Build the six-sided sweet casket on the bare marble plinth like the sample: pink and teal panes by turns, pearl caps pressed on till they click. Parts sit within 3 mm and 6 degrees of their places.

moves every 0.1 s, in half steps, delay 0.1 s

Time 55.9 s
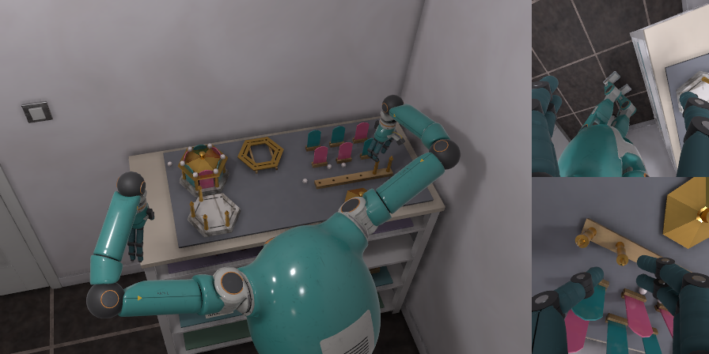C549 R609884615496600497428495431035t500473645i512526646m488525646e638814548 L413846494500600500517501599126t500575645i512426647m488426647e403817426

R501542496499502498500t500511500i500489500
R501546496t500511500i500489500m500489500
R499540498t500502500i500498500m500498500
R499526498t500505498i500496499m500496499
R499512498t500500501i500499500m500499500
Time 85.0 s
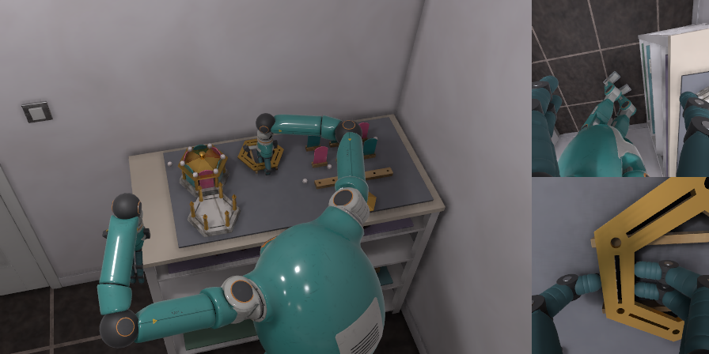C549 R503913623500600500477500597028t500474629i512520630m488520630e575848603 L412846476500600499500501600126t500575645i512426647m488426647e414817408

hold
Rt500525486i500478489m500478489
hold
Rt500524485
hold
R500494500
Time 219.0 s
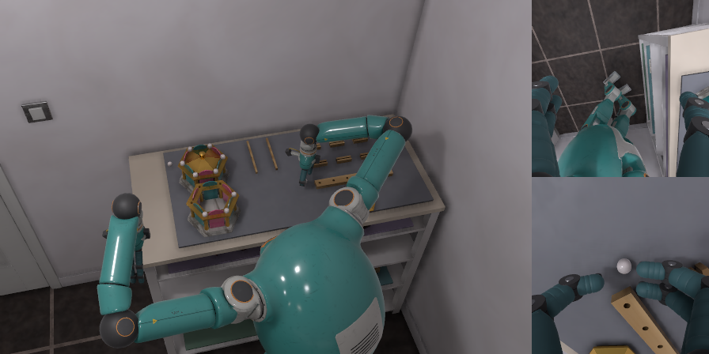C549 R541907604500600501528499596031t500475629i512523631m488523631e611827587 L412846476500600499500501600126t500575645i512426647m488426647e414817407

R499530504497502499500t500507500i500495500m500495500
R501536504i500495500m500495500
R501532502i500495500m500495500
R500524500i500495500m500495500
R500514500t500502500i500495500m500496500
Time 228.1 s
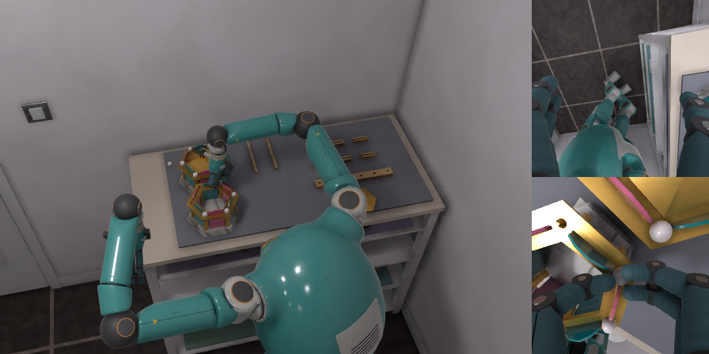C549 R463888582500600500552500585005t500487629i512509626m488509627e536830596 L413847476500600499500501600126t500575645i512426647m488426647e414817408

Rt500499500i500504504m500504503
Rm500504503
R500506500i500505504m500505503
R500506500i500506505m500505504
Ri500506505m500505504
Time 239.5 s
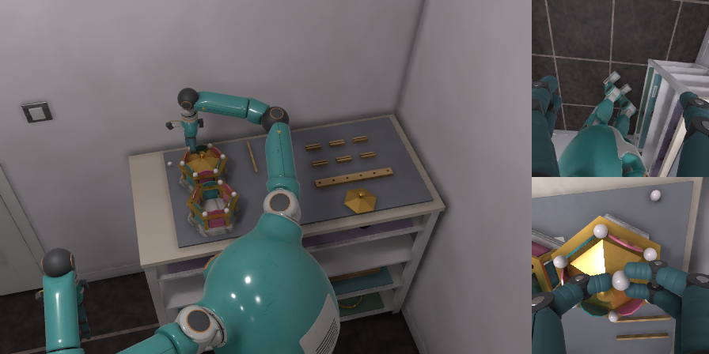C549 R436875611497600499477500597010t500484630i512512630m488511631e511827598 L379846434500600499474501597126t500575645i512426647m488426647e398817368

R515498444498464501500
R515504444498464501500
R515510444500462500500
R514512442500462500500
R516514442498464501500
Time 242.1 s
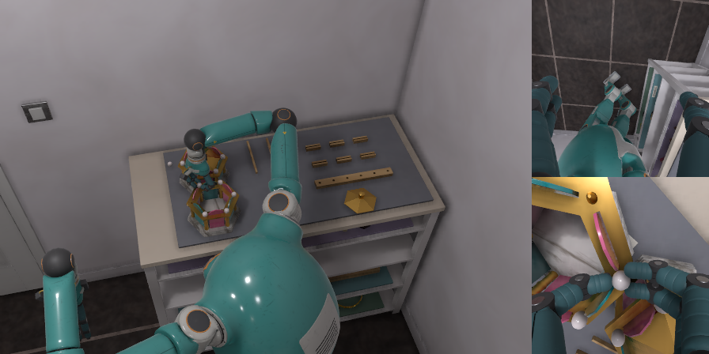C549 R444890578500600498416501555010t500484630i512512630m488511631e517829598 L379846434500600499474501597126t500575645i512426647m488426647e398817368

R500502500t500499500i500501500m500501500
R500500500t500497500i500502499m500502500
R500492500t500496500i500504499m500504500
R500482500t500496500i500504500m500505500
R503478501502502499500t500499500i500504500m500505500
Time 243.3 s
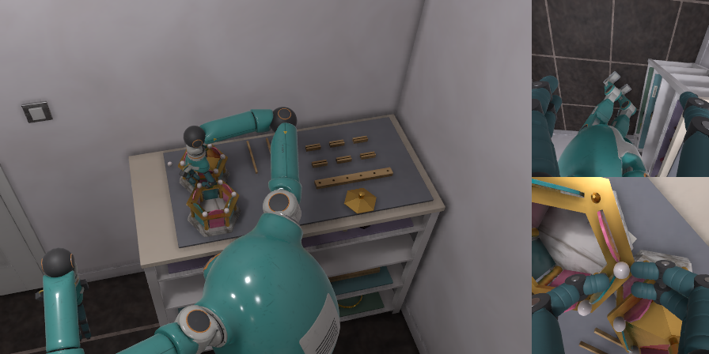C549 R445885578500600500417500555020t500481630i512518630m488518631e517828598 L379846434500600499474501597126t500575645i512426647m488426647e398817368

Rm500495500
Rt500504500i500495500m500495500
Rt500504497i500496498m500495498
Rt500501500i500498500m500498500
Rt500505497i500495498m500495498
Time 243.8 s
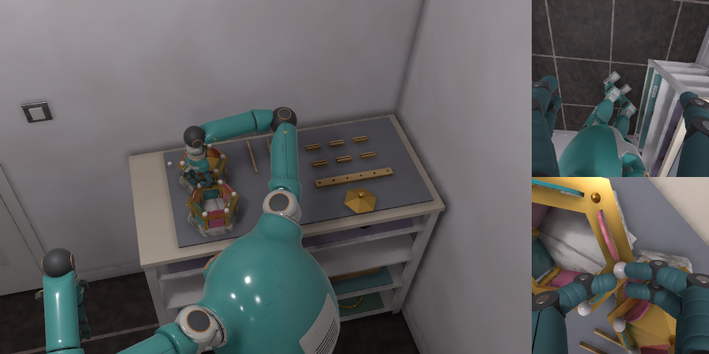C549 R445885578500600500417500555006t500489629i512511630m488511630e517828598 L379846434500600499474501597126t500575645i512426647m488426647e398817368

Rt500511493i500490495m500490495
Rt500499501i500500501m500501501
hold
R500502500i500505503
hold
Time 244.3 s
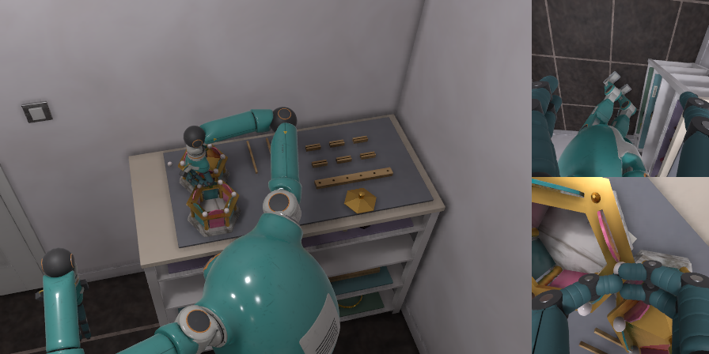C549 R445885578500600500417500555000t500492628i512508629m488508630e517828598 L379846434500600499474501597126t500575645i512426647m488426647e398817368

hold
hold
R499502498
hold
R500502500
R500506500
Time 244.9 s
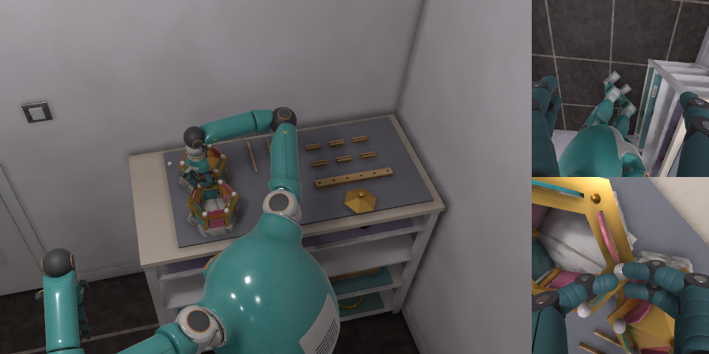C549 R445886578500600500417500555004t500489629i512510630m488510631e517828598 L379846434500600499474501597126t500575645i512426647m488426647e398817368

R500512500
R500518500
R501526502
R503532501t500500501
R503538501i500501502
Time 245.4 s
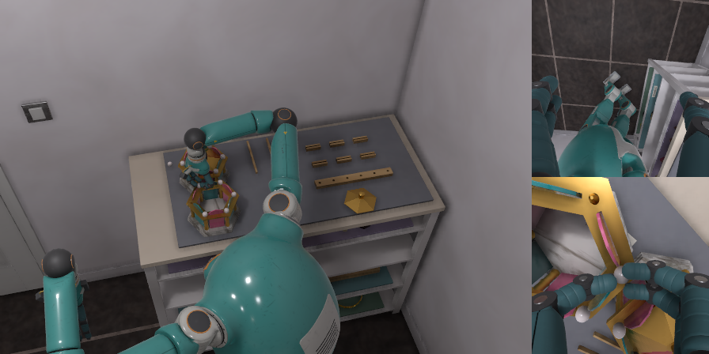C549 R445888578499600500417499555005t500488628i512510629m488510629e517829598 L379846434500600500474500597126t500575645i512426647m488426647e398817368

Rt500502501i500499502m500499501
Rt500503501i500499502m500499501
hold
hold
R503522501
R503510503
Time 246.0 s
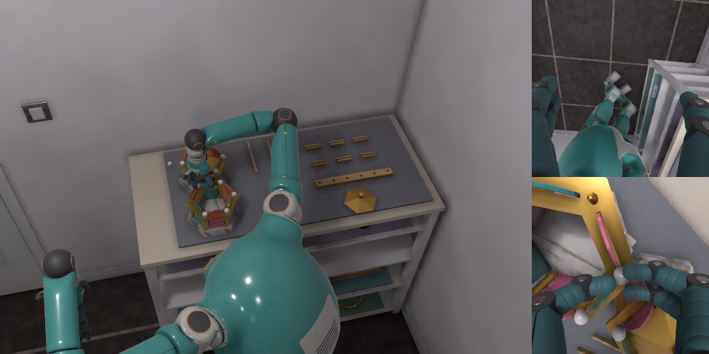C549 R445888578499600500417499555006t500488626i512510627m488510627e517829598 L379847434500600499474501597126t500575645i512426647m488426647e398817368

R501508502i500499502
R501508502
hold
hold
hold
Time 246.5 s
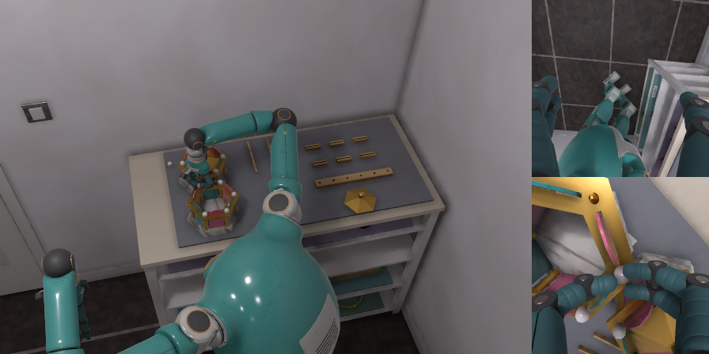C549 R445887578500600500417500555005t500488628i512510629m488511629e517829598 L379846434500600500474500597126t500575645i512426647m488426647e398817368

hold
R501504502t500501500i500499501
R501502502t500501501i500500501m500499501
R501500502t500500501m500500501
hold
Ri500500501
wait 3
R500508500t500499500i500501500
R500512500t500497500i500504500m500503500
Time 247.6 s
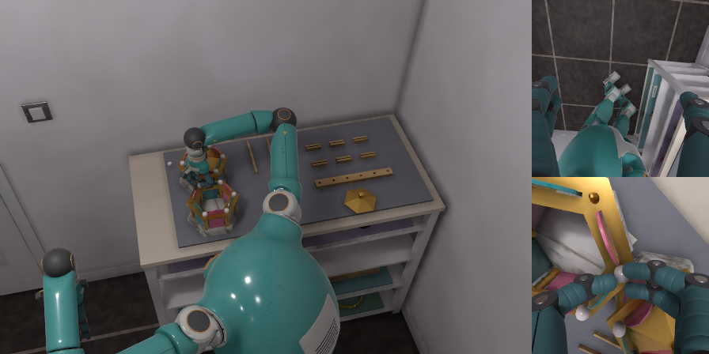C549 R445887578500600500417500555005t500488629i512510630m488511630e517829598 L379846434500600499474500597126t500575645i512426647m488426647e398817368

Rt500494501i500507501m500506500
Rt500493501i500508502m500507501
Ri500508503m500508502
R500500500i500503501m500504501
hold
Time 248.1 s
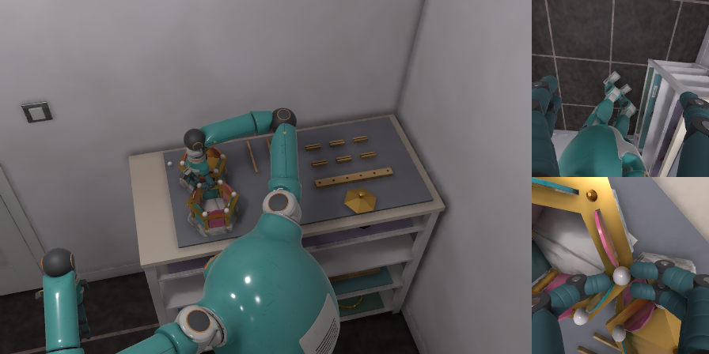C549 R445889578500600500417500555020t500481629i512518631m488518631e517830598 L379846434500600499474501597126t500575645i512426647m488426647e398817368

hold
R498478501t500497500i500503500m500503500e497486499
R497458503t500495500i500505500m500505500
R489462516500504500500
R477478533499508498500
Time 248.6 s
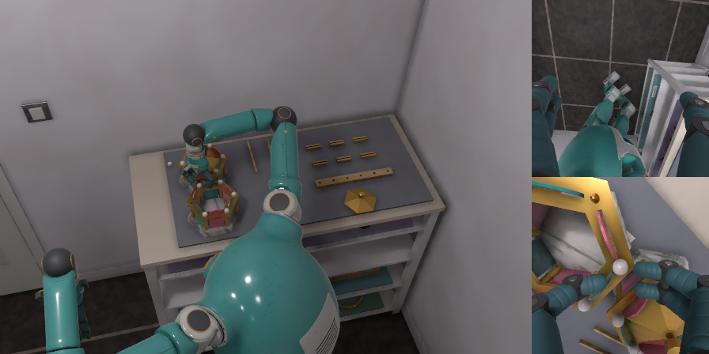C549 R444883579500600500417500556027t500477629i512521631m488522631e517827598 L379846434500600499474500597126t500575645i512426647m488426647e399816368

R459488554500512500500
R446494571502518499500
R441500581502520499500
R440500584500522500500
R440502586501522502500e439506493
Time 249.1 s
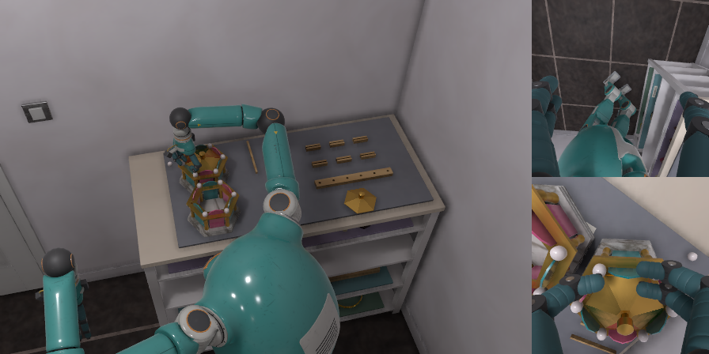C549 R431880596501600500426501567030t500476629i512523631m488523631e507829598 L379846434500600499474501597126t500575645i512426647m488426647e398816368

R438504586503520501500e430504488
R442512579503520501500
R447520573503520501500
R457544561502516499500
R467562547502510499500
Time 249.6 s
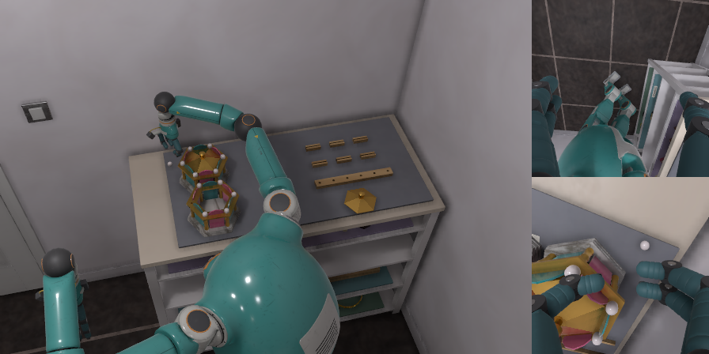C549 R416884617501600499441501580030t500476629i512523631m488523631e488832594 L379846434500600499474501597126t500575645i512426647m488426647e398817368

R477580533503506501500
R486590522503504501500
R492582513503504501500
R496562506
R497532503
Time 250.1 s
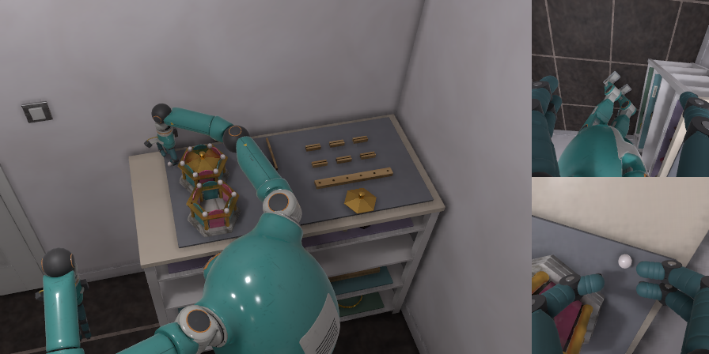C549 R411904624501600500445500584030t500476629i512523631m488523631e478843591 L379846434500600499474501597126t500575645i512426647m488426647e398817368

hold
R500500500
hold
R500502500t500506500i500495500m500496500
R500514500m500495500
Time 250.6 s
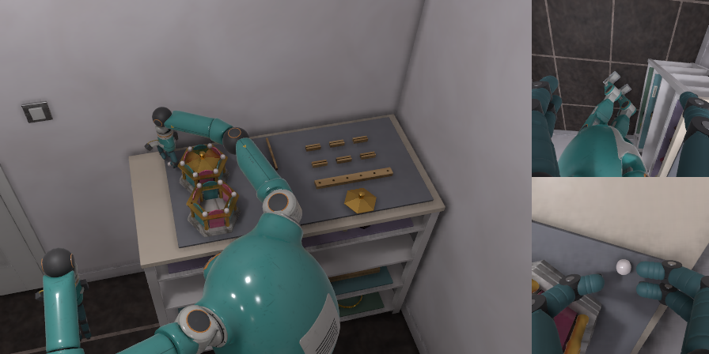C549 R411907624500600500445500584030t500476629i512523631m488523631e478845591 L379846434500600499474500597126t500575645i512426647m488426647e398817368

R498526501t500506500i500495500m500495500
R499532503i500495500m500495500
R501530502i500495500m500495500
R501522502t500502500m500495500
R500512500t500503500m500497500
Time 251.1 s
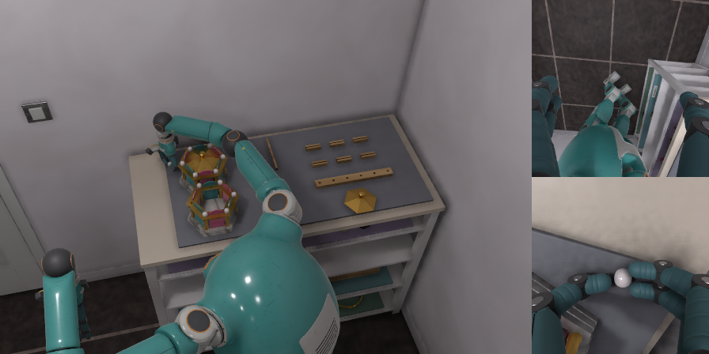C549 R411914625500600500445500583016t500483629i512515631m488516631e477848591 L379846434500600499474501597126t500575645i512426647m488426647e398817368

R500506500t500500499i500498499m500499499
Rt500502499i500497499m500497499
Rt500502499
hold
Ri500497500
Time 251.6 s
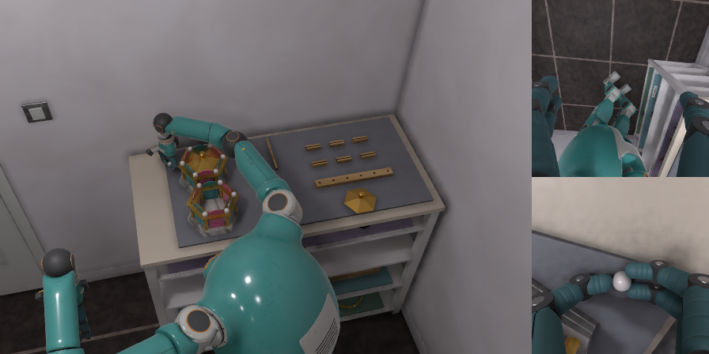C549 R411915625500600500445500584010t500485629i512512630m488512630e477849591 L379846434500600499474501597126t500575645i512426647m488426647e398817368

Rm500498500
Rt500502499
hold
R501498497t500501500m500499500
R501476497i500499500
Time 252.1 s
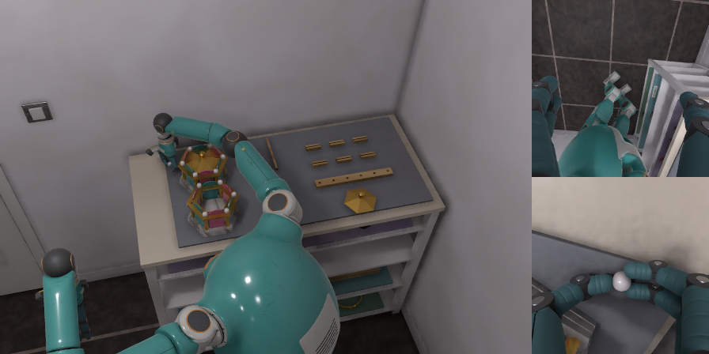C549 R411915625500600500445500584009t500485629i512512630m488512630e477849591 L379846434500600499474501597126t500575645i512426647m488426647e398817368

R503446495500498500500
R506418487500494500500
R509406476500490500500t500501500
R512406466498486501500
R516412459497484499500
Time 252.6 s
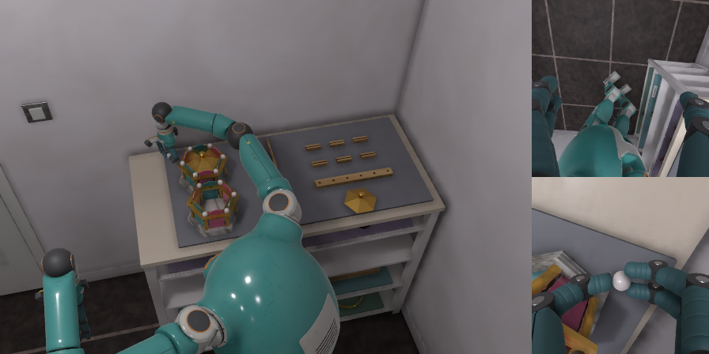C549 R412896621500600501440499580010t500485629i512512631m488512630e481841593 L379846434500600499474500597126t500575645i512426647m488426647e398817368

R523428448499478498500t500500499m500499500
R528448438500472500500m500500501
R531470428498468501500
R534484421497466499500t500501500e541480509
R536494418497466499500m500499499
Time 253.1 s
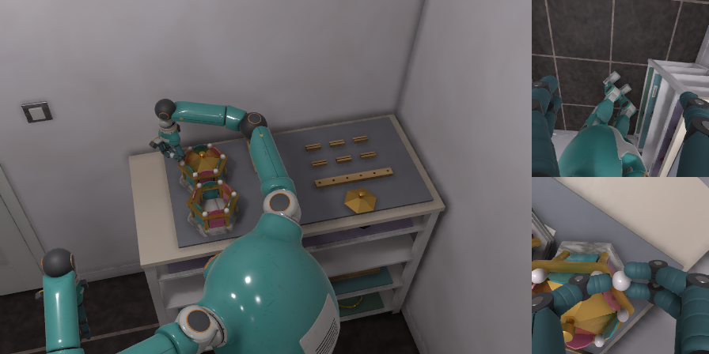C549 R420881604500600500422500563011t500484629i512512631m488512631e493832596 L379846434500600499474501597126t500575645i512426647m488426647e398817368

R536496418497466499500
R536496418498466501500
R536498418500464500500
R534498419499464498500
R534498419497466499500
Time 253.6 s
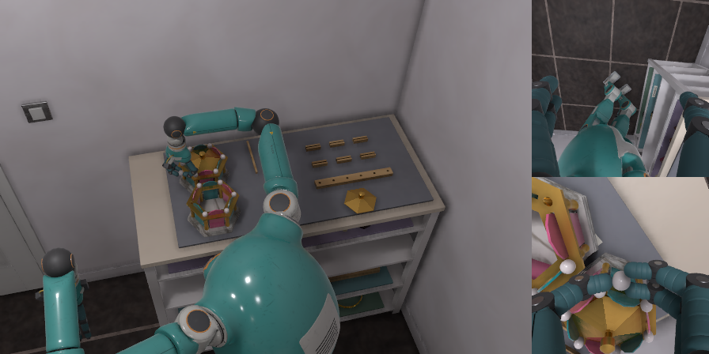C549 R430880582500600501406500534011t500484629i512512631m488512630e502829597 L379846434500600499474500597126t500575645i512426647m488426647e398817368

R534498419497466499500
R535500423497466499500e508490499
R528502438498472501500
R520508453498480501500
R512522473499488498500
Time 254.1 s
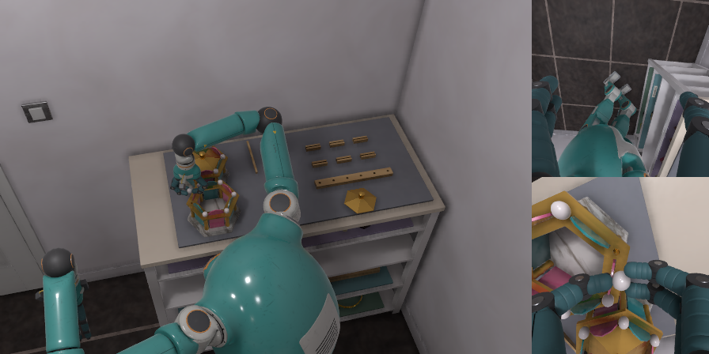C549 R438880563500600500400500505011t500484629i512512631m488512630e505827597 L379846434500600499474501597126t500575645i512426647m488426647e398817368

R504532488
R501524497
hold
hold
hold
R498508501
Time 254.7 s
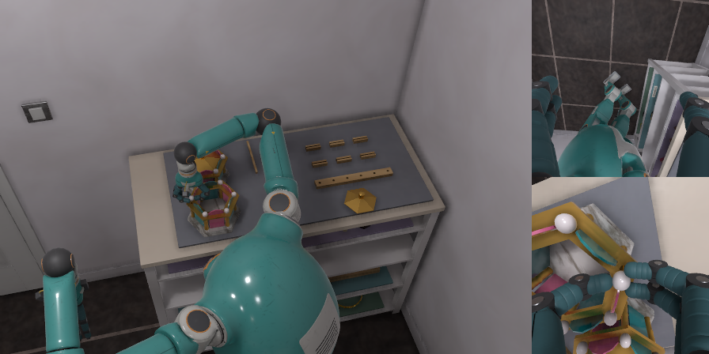C549 R439885560501600500400501502011t500484629i512512631m488512630e504829598 L379846434500600499474501597126t500575645i512426647m488426647e398817368

R496514501501502502500
R498516501
R500514500502500499500
R500512500
R498508501
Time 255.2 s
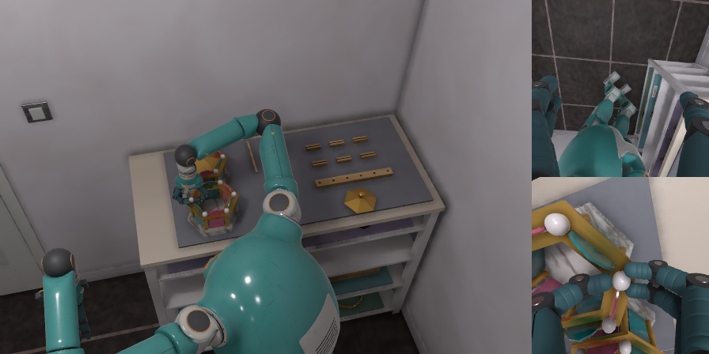C549 R439888560500600501400500503011t500484629i512512631m488512630e504830598 L379846434500600499474501597126t500575645i512426647m488426647e398817368

R500504500
R500502500
hold
hold
Ri500499500
R500502500t500501500i500499500
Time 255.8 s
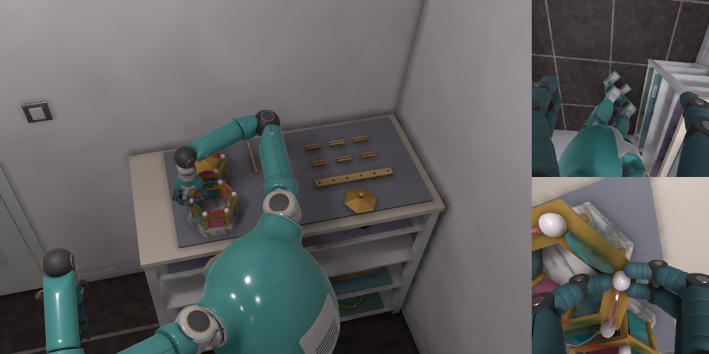C549 R439890560500600501400500502010t500484629i512512631m488512630e503831598 L379846434500600499474501597126t500575645i512426647m488426647e398817368

Rt500498500i500502500m500502500
R500500500t500497500i500503500m500503500
R500490500t500495500i500505500m500505500
R500482500t500497500i500505500m500505500
R500478500498500501500t500499500
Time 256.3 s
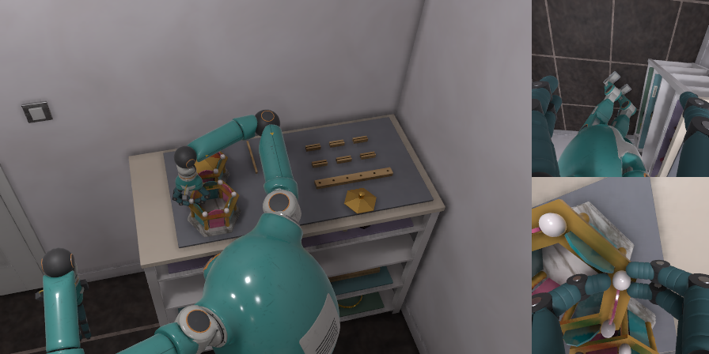C549 R439889560500600501400500502016t500481630i512514631m488514630e503831598 L379846434500600499474501597126t500575645i512426647m488426647e398817368

R501480502
R501488502498502501500t500501500
hold
hold
hold
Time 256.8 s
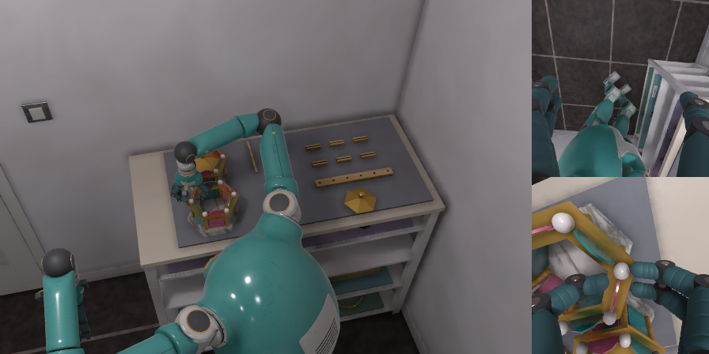C549 R439885561500600500400500503020t500481630i512518631m488518631e504829598 L379846434500600499474501597126t500575645i512426647m488426647e398817368

Rt500505500i500495500m500495500
hold
Rt500505500i500495500m500495500
Rt500503500i500496500m500495500
Rt500503500i500497500m500497500
Rt500501499i500498499m500498499
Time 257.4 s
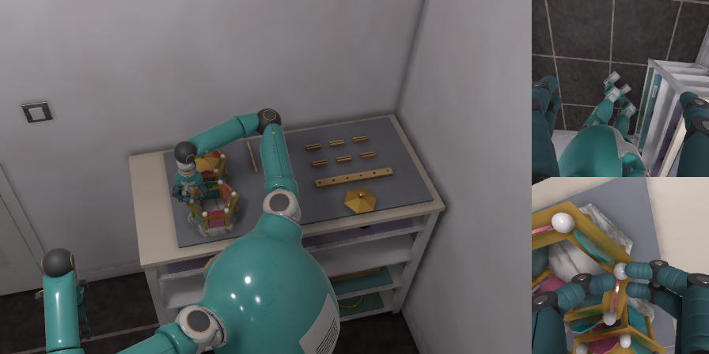C549 R439885561500600500400500503008t500486630i512512631m488512631e504830598 L379846434500600499474501597126t500575645i512426647m488426647e398817368

Rt500507495i500493496m500493496
Rt500502499i500498499m500498499
Rt500505497i500495498m500495498
Rt500498503i500503502m500503502
hold
R500502500
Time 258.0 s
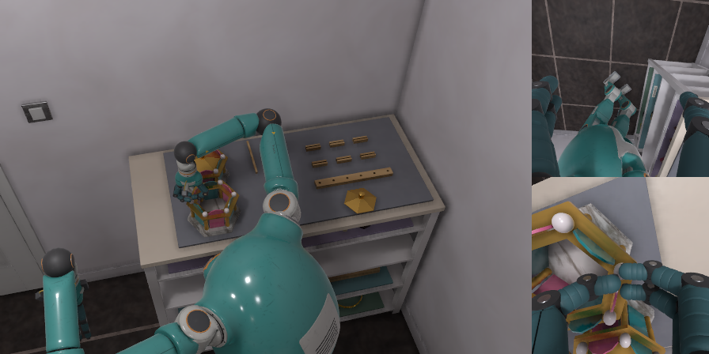C549 R439885561500600500400500503000t500492627i512507629m488507629e504830598 L379846434500600499474501597126t500575645i512426647m488426647e398817368

hold
Rt500499500
R500502500
hold
R500504500
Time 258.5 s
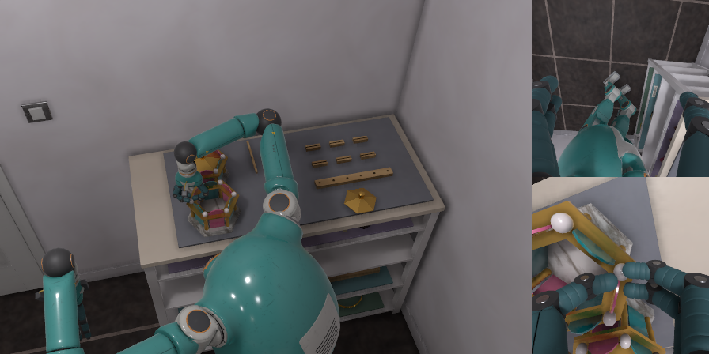C549 R439886561500600500400500503004t500489630i512510630m488510630e504830598 L379846434500600499474501597126t500575645i512426647m488426647e398817368

R500508500
R500516500
R500520500
R500526500
R501534502m500501502e498506501
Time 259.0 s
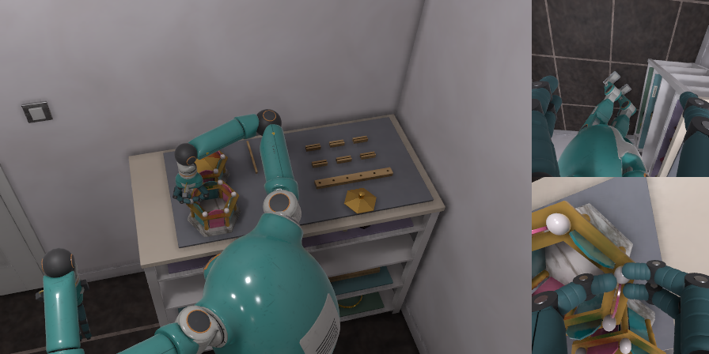C549 R439887560499600500400499503005t500488629i512510629m488510629e504830598 L379846434500600500474500597126t500575645i512426647m488426647e398817368

R501536502t500502500i500500501m500500501
Rt500503500i500499501m500499501
Ri500499502m500499502
hold
Rt500504502
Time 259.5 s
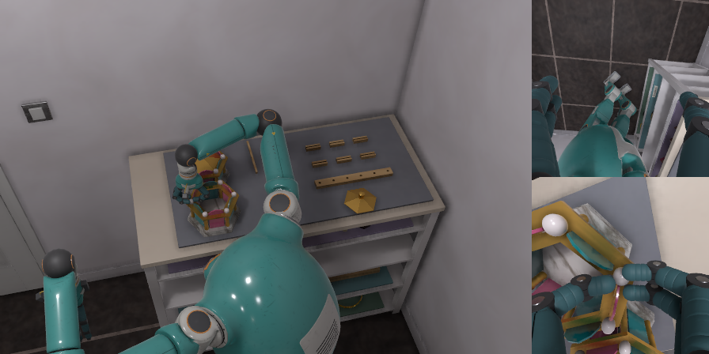C549 R439888560499600500400499503006t500487626i512510627m488510627e504830598 L379847434500600499474501597126t500575645i512426647m488426647e398817368

R503524501
R501512504
R501506502
R501506502
hold
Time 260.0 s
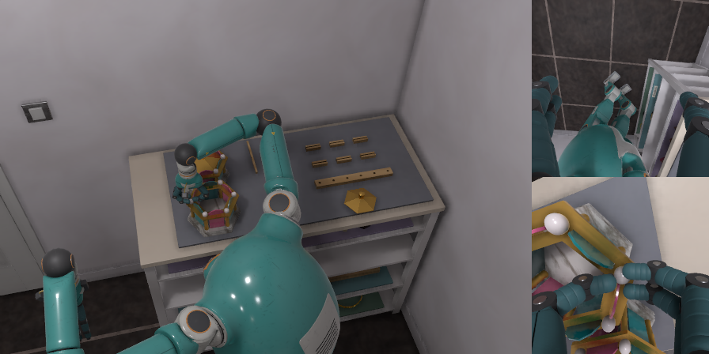C549 R439888561500600500400500503005t500488628i512510629m488510629e504830598 L379847434500600499474501597126t500575645i512426647m488426647e398817368

hold
hold
R501508502
R501506502t500502500i500499501m500499501
R501502502t500501500i500500501m500500501
R501500502
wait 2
Rt500498500i500502500m500502500
hold
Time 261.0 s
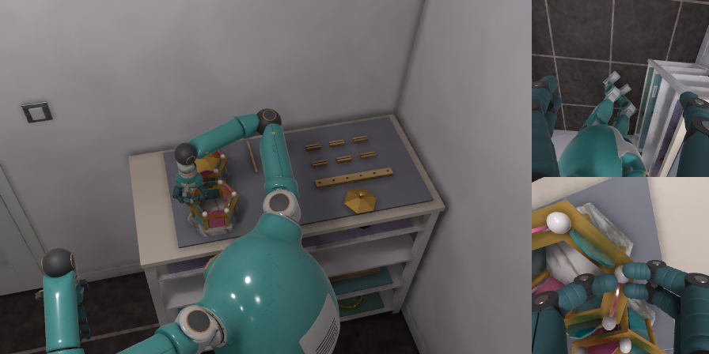C549 R439887561500600500400500503004t500489629i512510630m488510630e504830598 L379846434500600499474500597126t500575645i512426647m488426647e398817368

Rt500498501i500503501m500503501
hold
R500502500
Ri500502501
hold
Ri500502502
R500504500t500495500i500507501m500506500
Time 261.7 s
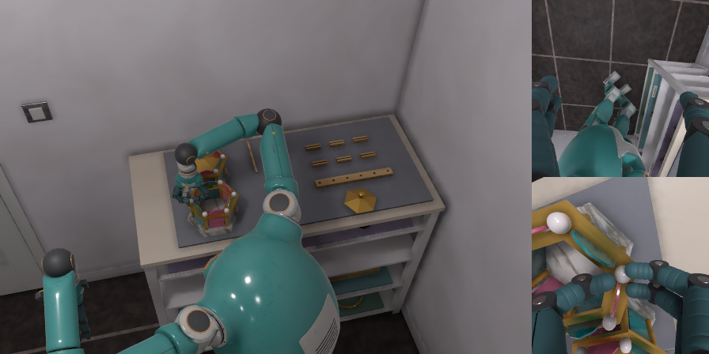C549 R439887561500600500400500503009t500486630i512513630m488513631e504830598 L379846434500600499474500597126t500575645i512426647m488426647e398817368

R500508500i500506500
R500508500i500504499m500504500
Rt500498500i500501499
hold
hold
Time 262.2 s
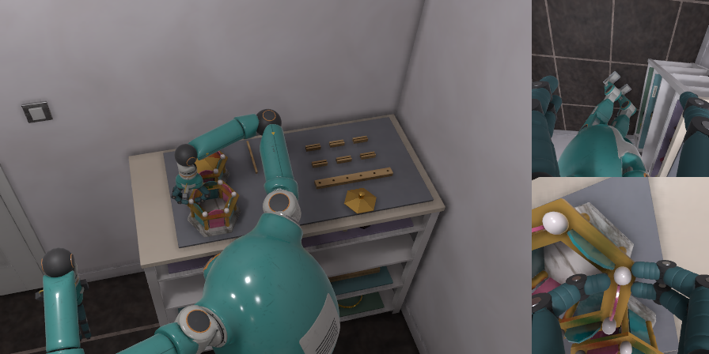C549 R439889561500600500400500503020t500481630i512518630m488518631e504830598 L379846434500600499474501597126t500575645i512426647m488426647e398817368

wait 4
R500498500
hold
hold
hold
R500484500
R500466500
R498454501
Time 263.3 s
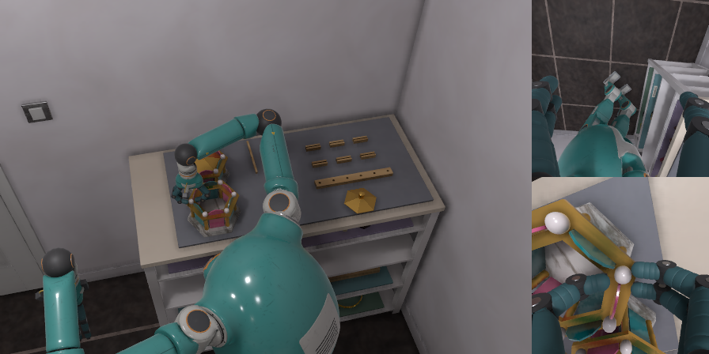C549 R439887561500600500400500503020t500481630i512518630m488518631e504830598 L379846434500600499474501597126t500575645i512426647m488426647e398817368

R500458500
R500472500
hold
hold
hold
